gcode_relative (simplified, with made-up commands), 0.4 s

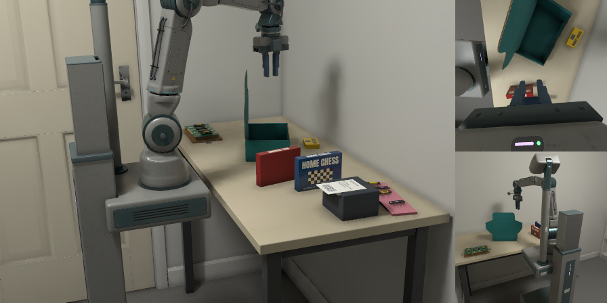R 465 143 317, 0 0 -100, 99 16 0, 23. Base. Camera -221 -1582 635, 28 91 -30, 95 -30 -3

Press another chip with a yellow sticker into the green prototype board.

G91 G1 X37.5 Y-76.1 Z-40.6 A-0.2 B-0.2 C-19.7 S23.4
